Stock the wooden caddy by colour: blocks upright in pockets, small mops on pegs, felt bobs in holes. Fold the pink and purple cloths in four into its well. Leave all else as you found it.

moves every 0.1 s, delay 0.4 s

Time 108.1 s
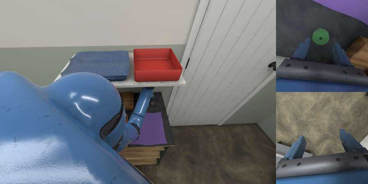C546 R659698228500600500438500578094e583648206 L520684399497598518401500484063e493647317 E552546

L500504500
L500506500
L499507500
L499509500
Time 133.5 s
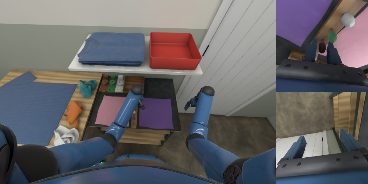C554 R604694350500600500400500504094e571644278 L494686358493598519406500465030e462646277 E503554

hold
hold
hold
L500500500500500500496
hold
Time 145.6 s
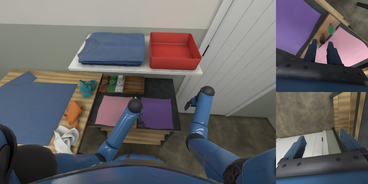C554 R604694350500600500400500504094e571644278 L492679328493598519406500465030e454652256 E503554

L500506500
hold
L500500500
hold
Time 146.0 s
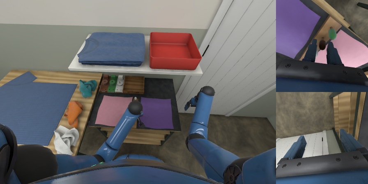C554 R604694350500600500400500504094e571644278 L492684328493598519406500465030e453652255 E503554

hold
L500500500500500500496
hold
L500500500500500500496
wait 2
L500499500500500500496
hold
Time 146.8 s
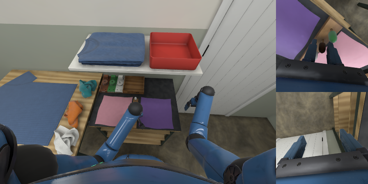C554 R604694350500600500400500504094e571644278 L493686328493598519406500465030e452652255 E503554

L500500500500500500496
L500500499
L500500499500500500496
hold
L500500500500500500496
hold
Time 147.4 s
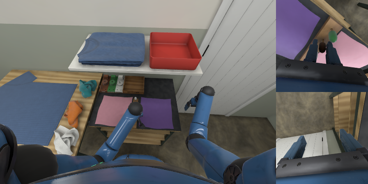C554 R604694350500600500400500504094e571644278 L493686328493598519406500465023e452652255 E503554

L500499500500500500496
hold
L500500500500500500496
L500500500500500500505
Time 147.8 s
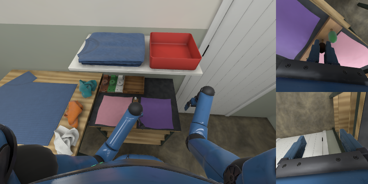C554 R604694350500600500400500504094e571644278 L493686328493598519406500465017e452652254 E503554

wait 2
L500497500
L500494500
L500491500
L500490500
L500490500
L499490500
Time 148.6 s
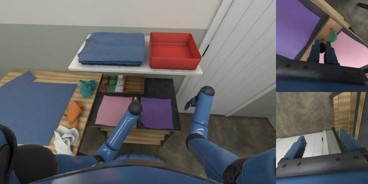C554 R604694350500600500400500504094e571644278 L493685328493598519406500465017e453652255 E503554

L500491500
L499493500
L493495501
L485497502
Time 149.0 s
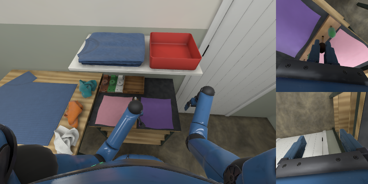C554 R604694350500600500400500504094e571644278 L493681328493598519406500465017e453652256 E503554

L476499505500499500500
L470499510500497500500
L468500519500494500500
L468500528500491501500
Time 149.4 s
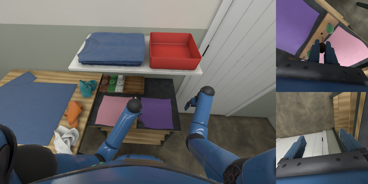C554 R604694350500600500400500504094e571644278 L490678328493598519406500465017e453652256 E503554

L470500532500490501500
L471501532500490501500
L470501532500490500500
L470500532501489500500
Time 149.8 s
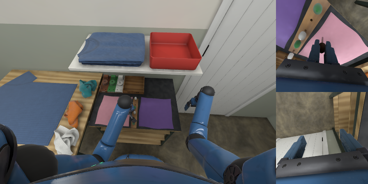C554 R605693349500600500400500506094e571643278 L476678337492598518409500459017e451651260 E503554

L470500531501489501500
L470500532500490501500
L471500532500490500500
L471501532501490500500
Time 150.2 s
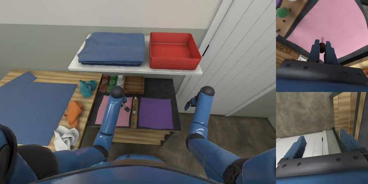C554 R604694350500600500400500504094e571644278 L464679349490598516416500445017e452650265 E503554

L471501532501490500500
L471500531500490500500
L471500531500489501500
L472500532501489501500
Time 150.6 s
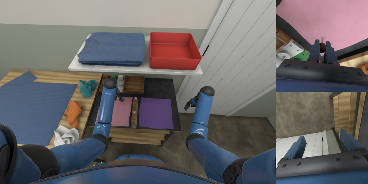C554 R604694350500600500400500504094e571644278 L451679363487598514426500433017e451647277 E503554

L475500533501488500500
L479501532500487500500
L485501530500486500500
L489502526501487500500
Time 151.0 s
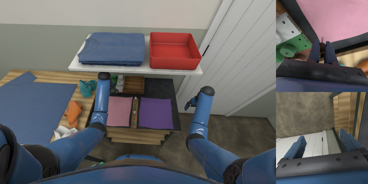C554 R604694350500600500400500504094e571644278 L438680376484598512438499421017e448641290 E503554

L494503521501492500500
L498504516501496500500
L500502508
L501500502
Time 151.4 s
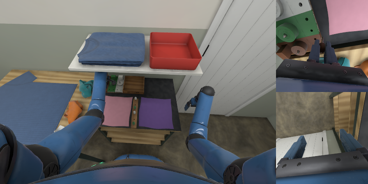C554 R604694350500600500400500504094e571644278 L429681390483598508455499411017e444632304 E503554

hold
hold
L501501500
hold
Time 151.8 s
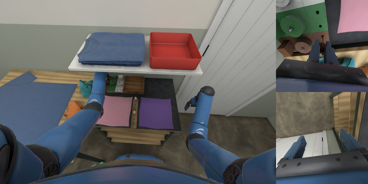C554 R604694350500600500400500504094e571644278 L428682395482598508460500408017e443626311 E503554

L501501500
L501501500
L501502500
L500502500
L500503500
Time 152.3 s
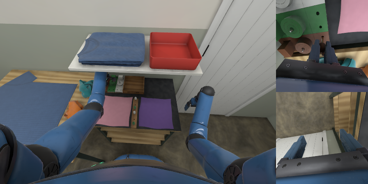C554 R604694350500600500400500504094e571644278 L428682396482598508460500408017e443626311 E503554

L500504500
L500505500
L500505500
L500504499
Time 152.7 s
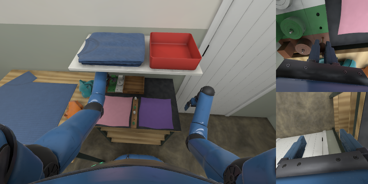C554 R604694350500600500400500504094e571644278 L428683396482598508460500408017e443626311 E503554

L500502500
L500501500
hold
hold
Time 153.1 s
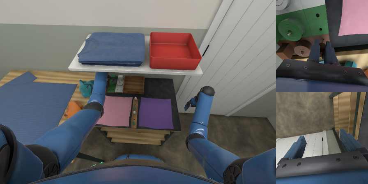C554 R604694350500600500400500504094e571644278 L428686396482598508460500408017e443626311 E503554

L500500499500500500515
L500500499500500500513
hold
hold
hold
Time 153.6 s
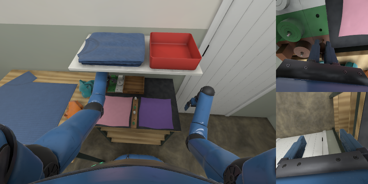C554 R604694350500600500400500504094e571644278 L428686396482598508460500408017e443626311 E503554

hold
hold
hold
hold
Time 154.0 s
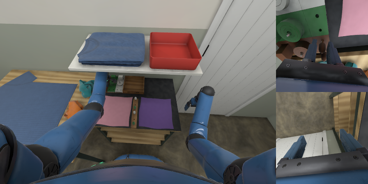C554 R604694350500600500400500504094e571644278 L428686396482598508460500408030e443626311 E503554

hold
hold
L500494500
L500488500
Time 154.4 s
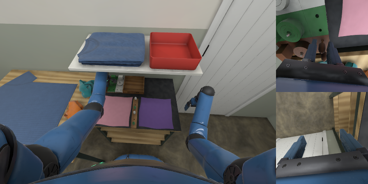C554 R604694350500600500400500504094e571644278 L428686396482598508460500408030e443626311 E503554

L500486500
L500486500
L500486500
L500487499
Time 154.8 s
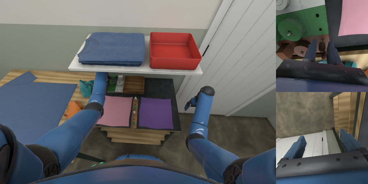C554 R604694350500600500400500504094e571644278 L428684396482598508460501408030e443626311 E503554

L503489494
L508492488500501500500
L516496482499505500500
L524498479499509500500
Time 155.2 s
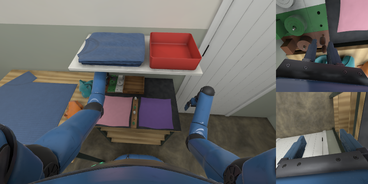C554 R604694350500600500400500504094e571644278 L428679396482598508460501408030e443626311 E503554

L530499478500513500500
L534500477500515500500
L536500476500515500500
L536500476500515500500
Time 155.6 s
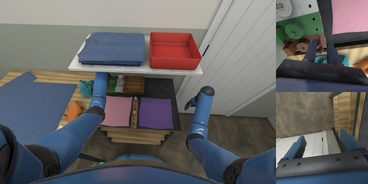C554 R604694350500600500400500504094e571644278 L434676390483598509455500410030e445630307 E503554

L536501475499515500500
L536501475499515500500
L535500475500514500500
L535500475500512500500
